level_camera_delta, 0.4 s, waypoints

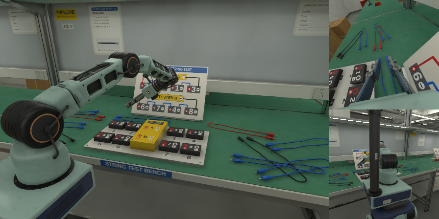R -194 412 1114, -80 58 17, 21 0 98, 28. Base. Camera 1357, 0 37 93, 100 1 0

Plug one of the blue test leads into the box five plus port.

R489527506501502500500
